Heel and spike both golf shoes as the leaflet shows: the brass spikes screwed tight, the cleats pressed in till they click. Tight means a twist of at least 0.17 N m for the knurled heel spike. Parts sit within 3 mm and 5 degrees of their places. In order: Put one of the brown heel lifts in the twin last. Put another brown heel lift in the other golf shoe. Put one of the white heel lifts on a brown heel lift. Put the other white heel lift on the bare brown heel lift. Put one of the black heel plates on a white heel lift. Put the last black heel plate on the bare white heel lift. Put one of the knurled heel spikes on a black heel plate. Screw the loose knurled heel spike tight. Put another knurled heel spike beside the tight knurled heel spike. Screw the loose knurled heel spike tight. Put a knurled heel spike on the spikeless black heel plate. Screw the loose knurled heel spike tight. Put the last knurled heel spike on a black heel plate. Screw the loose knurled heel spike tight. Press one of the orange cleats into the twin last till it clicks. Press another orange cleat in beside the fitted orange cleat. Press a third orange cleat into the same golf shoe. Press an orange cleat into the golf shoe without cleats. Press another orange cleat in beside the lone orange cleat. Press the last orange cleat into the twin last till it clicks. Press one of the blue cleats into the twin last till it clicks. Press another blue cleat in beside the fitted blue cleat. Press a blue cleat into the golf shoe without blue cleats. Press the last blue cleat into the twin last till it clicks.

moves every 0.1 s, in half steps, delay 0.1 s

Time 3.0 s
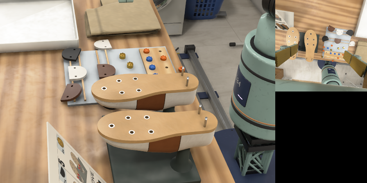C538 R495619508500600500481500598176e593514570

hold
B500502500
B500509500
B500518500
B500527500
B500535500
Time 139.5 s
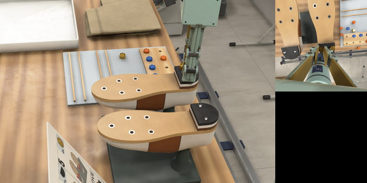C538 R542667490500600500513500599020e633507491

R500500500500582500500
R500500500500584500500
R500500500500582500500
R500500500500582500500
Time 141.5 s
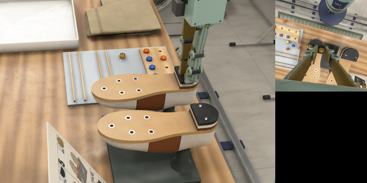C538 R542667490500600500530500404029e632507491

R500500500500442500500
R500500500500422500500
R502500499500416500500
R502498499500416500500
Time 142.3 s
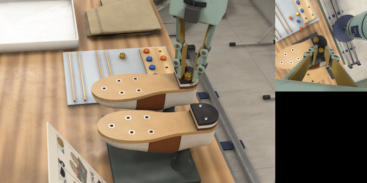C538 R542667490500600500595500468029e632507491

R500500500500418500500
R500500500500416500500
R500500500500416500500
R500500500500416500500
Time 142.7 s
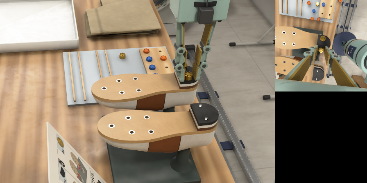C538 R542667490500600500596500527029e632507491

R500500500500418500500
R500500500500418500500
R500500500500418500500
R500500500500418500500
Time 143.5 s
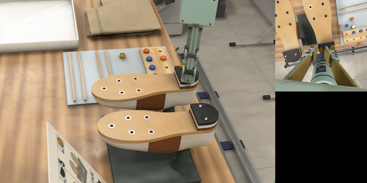C538 R542667490500600500508500600029e632507491

R500500500500418500500
R500500500500416500500
R500500500500418500500
R500500500501418502500
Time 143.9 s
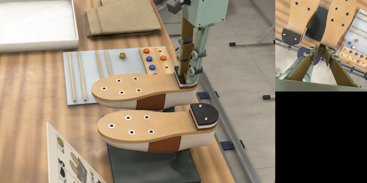C538 R542667490500600500450500586029e632507491

R500500500501418502500
R500500500500416500500
R500500500500418500500
R500500500500418500500
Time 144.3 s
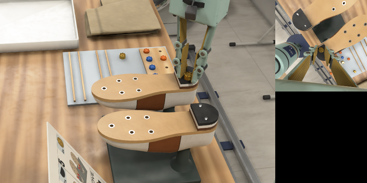C538 R542667490500600500410500543029e633507491

R501500502500416500500
R498500501500416500500
R500500500500418500500
R502498499500418500500
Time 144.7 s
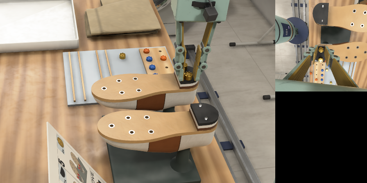C538 R542667490500600500401500484029e633507491

R500500500500416500500
R500500500500416500500
R500500500500418500500
R500500500500430500481
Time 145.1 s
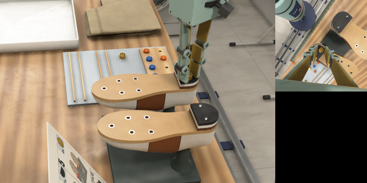C538 R542667490500600500428500430029e633507491

R500500500500460500500
hold
R500500500
hold
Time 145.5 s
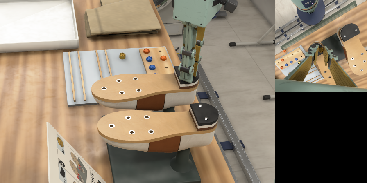C538 R542667490500600500455500411020e633507491

hold
hold
hold
R500500500500534500500
R500500500500568500500
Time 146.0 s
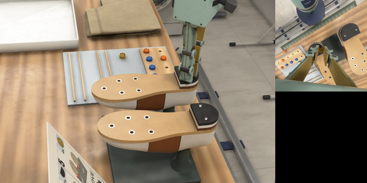C538 R542667490500600500453500412020e633507491

R500500500500584500500
R500500500500584500500
R500500500500582500500
R500500500500582500500
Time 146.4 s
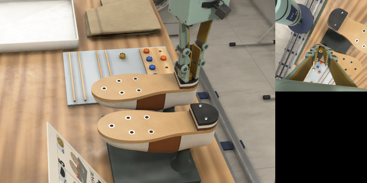C538 R542667490500600500411500454020e633507491

R500500500500584500500
R500500500500584500500
R500500500500584500500
R501500502500582500500
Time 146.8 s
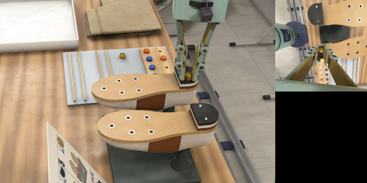C538 R542667490500600500401500512020e633507491

R501500502500582500500
R501500502500582500500
R500500500500582500500
R500500500500584500500
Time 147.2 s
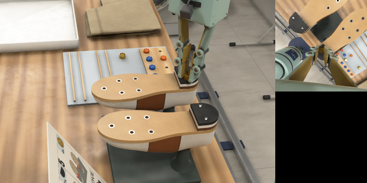C538 R542667490500600500425500566020e633507491

R500500500500584500500
R501500502500584500500
R501502502500582500500
R500502500500582500500
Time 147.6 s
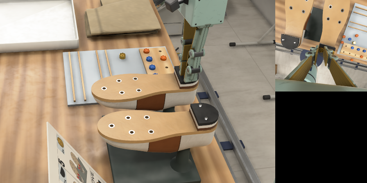C538 R542667490500600500477500597020e633507491

R500502500500584500500
R500502500500584500500
R500502500500582500500
R500502500500582500500
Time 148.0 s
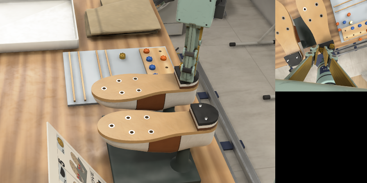C538 R542667490500600500536500593020e633507491

R500502500500582500500
R500502500500582500500
R500502500498584501500
R500502500498584501500
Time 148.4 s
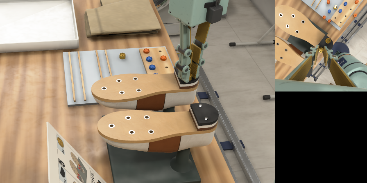C538 R542667490500600500582500557020e632507491

R500502500500584500500
R500502500500582500500
R500502500500582500500
R500502500498582501500
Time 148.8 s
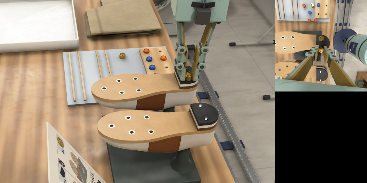C538 R542667490500600500600500500020e632507491

R500502500500584500500
R500502500500584500500
R500502500500582500500
R500502500498582501500
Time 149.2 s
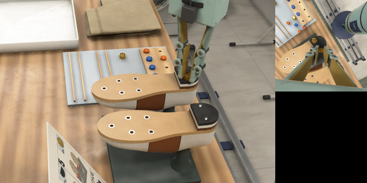C538 R542667490500600500582500443020e632507491

R500502500498584501500
R500502500500584500510
R500502500500562500509
R500502500500528500500
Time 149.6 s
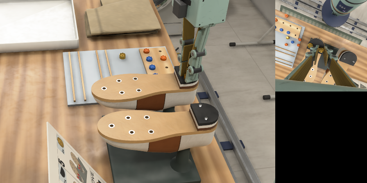C538 R542667490500600500536500407023e633507491

R500500500500506500500
hold
R500500500500478500500
R500500500500446500500
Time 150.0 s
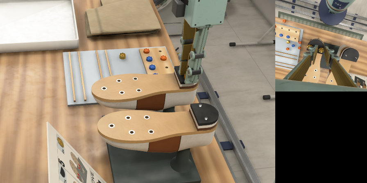C538 R542668490500600500531500405029e632507491

R500500500500424500500
R500500500500416500500
R500500500500416500500
R500500500500416500500
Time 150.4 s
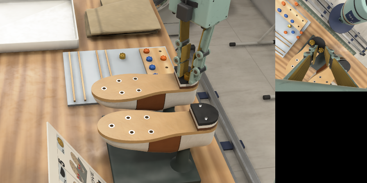C538 R542668490500600500575500434029e632507491

R500500500500416500500
R500500500500416500500
R500500500500418500500
R500500500500418500500
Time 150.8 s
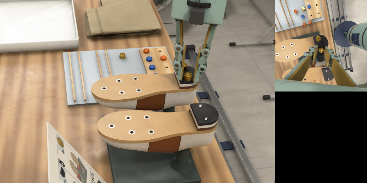C538 R542668490500600500599500489029e632507491

R500500500500418500500
R500500500500418500500
R500500500500418500500
R500500500500416500500
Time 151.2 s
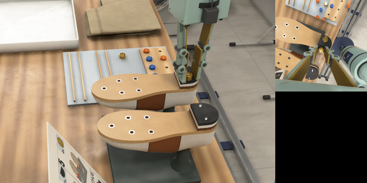C538 R542668490500600500588500547029e632507491

R500500500500416500500
R500500500500418500500
R500500500500418500500
R500500500501416502500
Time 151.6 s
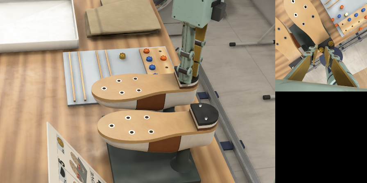C538 R542668490500600499546500589029e632507491

R500500500501416502500
R500500500502418499500
R498500501502418499500
R500500500500418500500
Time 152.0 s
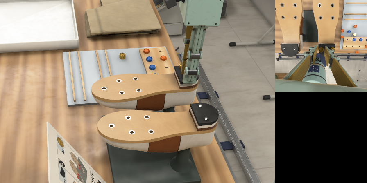C538 R542668490500600500487500599029e633507491

R503498501500416500500
R500500500500418500500
R500500500500418500500
R500500500500418500500
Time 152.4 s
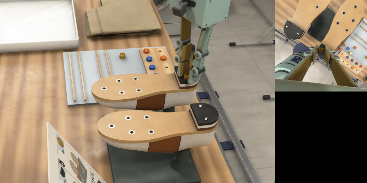C538 R542667490500600500433500574029e633507491

R500500500500416500500
R500500500500416500500
R500500500500418500500
R500500500500418500500
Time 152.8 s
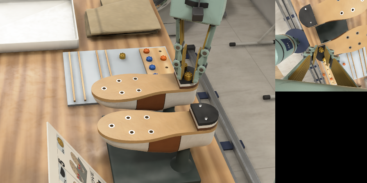C538 R542667490500600500403500523029e632507491

R498500501500418500500
R500500500500418500500
R500500500501418502500
R500500500501416502500
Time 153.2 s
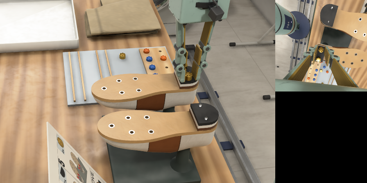C538 R542667490500600500407500464029e632507491

R500500500500416500500
R500500500500418500500
R500500500500428500500
R500500500500458500500
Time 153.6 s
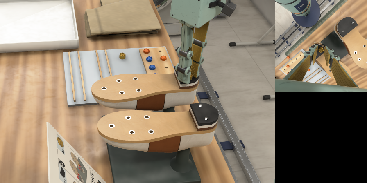C538 R542667490500600500443500418029e632507491

R500500500500486500500
R500500500
R500500500500502500481
hold
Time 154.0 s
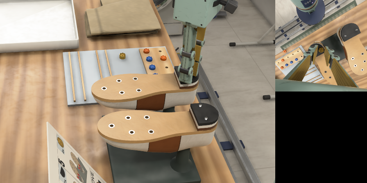C538 R542667490500600500454500411029e633507491

R500500500500500500500
hold
hold
hold
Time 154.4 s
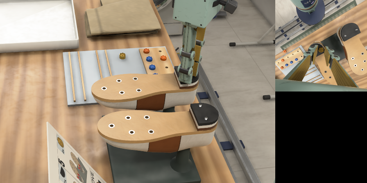C538 R542667490500600500454500411029e632507491

hold
hold
hold
hold
R500500500500534500500
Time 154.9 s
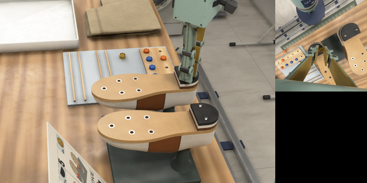C538 R542667490500600500454500411020e632507491

R500500500500568500500
R500500500500582500500
R500500500500582500500
R500500500500584500500
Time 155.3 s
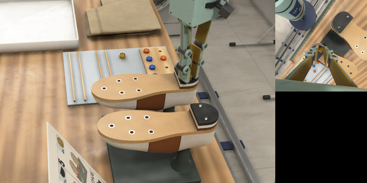C538 R542667490500600500419500441020e633507491

R500500500500582500500
R500500500500582500500
R500500500500584500500
R500500500500584500500
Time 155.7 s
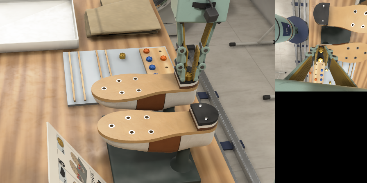C538 R542667490500600500400500497020e632507491

R500500500500584500500
R500500500500582500500
R500500500498582501500
R500500500498584501500
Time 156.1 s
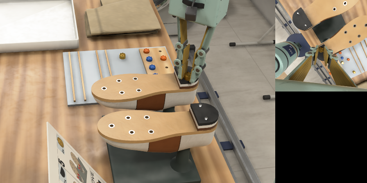C538 R542667490500600500416500554020e632507491

R500500500500584500500
R500500500499582498500
R500500500499582498500
R500500500500584500500
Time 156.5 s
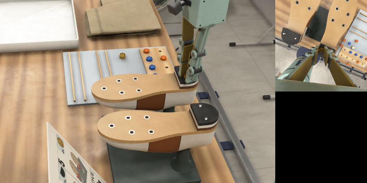C538 R542668490500600500462500592020e632507491

R500500500500584500500
R500500500500584500500
R500500500500582500500
R500500500500582500500
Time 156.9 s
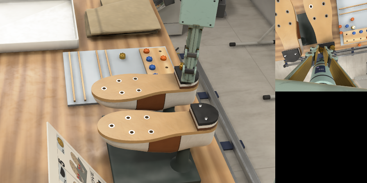C538 R542668490500600500522500598020e632507491

R500500500500582500500
R500500500500584500500
R500500500500582500500
R500498500500582500500
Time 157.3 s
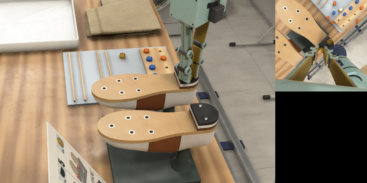C538 R542668490500600500573500568020e632507491

R500498500500584500500
R500498500500584500500
R500498500500582500500
R500498500500582500500
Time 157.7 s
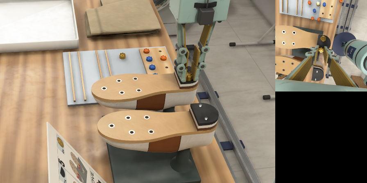C538 R542668490500600500599500515020e632507491

R500498500500584500500
R500498500500584500500
R500498500500582500500
R500498500500582500500
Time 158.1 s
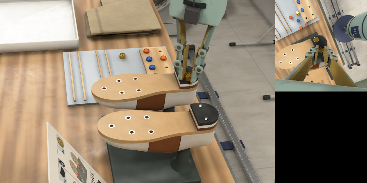C538 R542668490500600500590500456020e632507491

R500498500500582500500
R500498500500584500500
R500498500500584500510
R500498500500562500509
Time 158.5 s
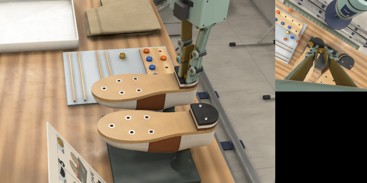C538 R542668490500600500549500413020e632507491

R500498500500530500500
hold
hold
R500500500500478500500
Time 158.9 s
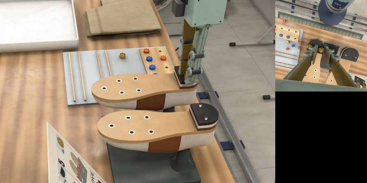C538 R542667490500600500530500404030e632507491

R500500500500446500500
R500500500500424500500
R500502500500416500500
R500500500500416500500
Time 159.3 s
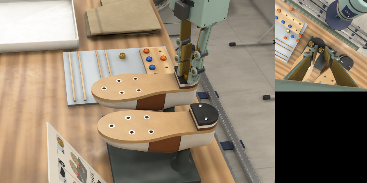C538 R542667490500600500564500423029e632507491

R500500500500416500500
R500500500500416500500
R500500500500418500500
R500500500500418500500
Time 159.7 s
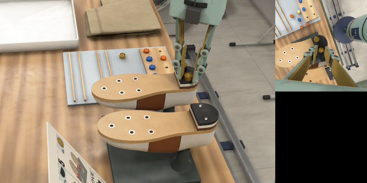C538 R542668490500600500597500474029e632507491

R500500500500416500500
R500500500500416500500
R500500500500418500500
R500500500500418500500
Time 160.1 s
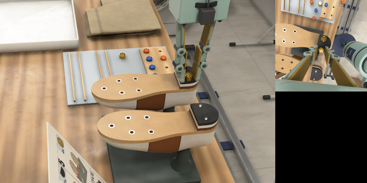C538 R542667490500600500594500533029e632507491

R500500500500416500500
R500500500500418500500
R501500502500418500500
R500500500500418500500
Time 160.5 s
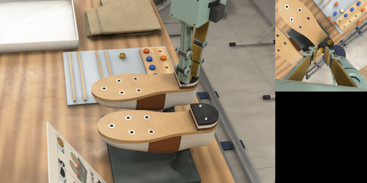C538 R542667490500600500559500581029e632507491

R500500500500416500500
R500500500500416500500
R500500500500416500500
R500500500500418500500
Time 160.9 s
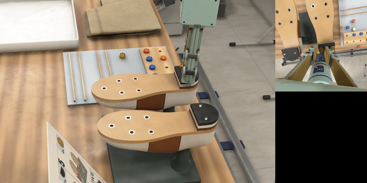C538 R542668490500600500502500600029e632507491

R500500500500418500500
R500500500500418500500
R500500500500416500500
R500500500501416502500
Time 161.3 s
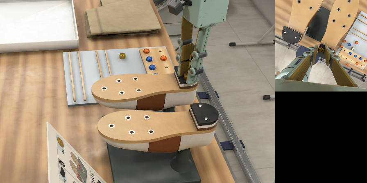C538 R542667490500600500445500583029e632507491

R500500500501418502500
R500500500500418500500
R500500500500418500500
R500500500500418500500
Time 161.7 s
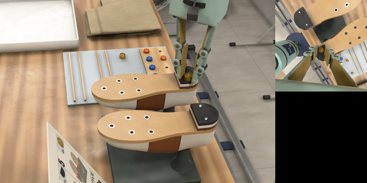C538 R542668490500600500407500537030e632507491

R502498499500416500500
R498500501500416500500
R500500500500432500500
R500500500500464500500
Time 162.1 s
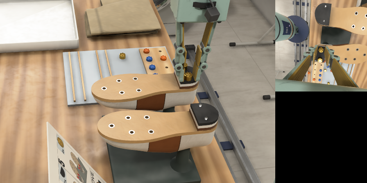C538 R542667490500600500402500479029e632507491

R500500500
hold
R500500500500502500481
hold
hold
